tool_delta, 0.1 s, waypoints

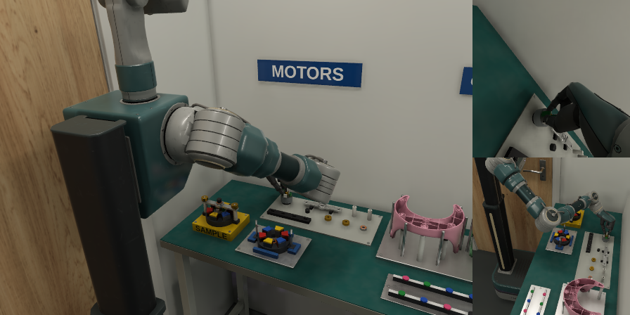R 121 682 1235, 36 93 -8, 44 -9 89, 0, tips 14 36 125, 16 58 125, 7 45 63, -10 43 56, -22 42 51. Base. Camera 737, -3 41 91, 100 7 0

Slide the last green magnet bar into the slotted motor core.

R502499504500500500499t502513495i502488495r500500500l500500501 B500500500
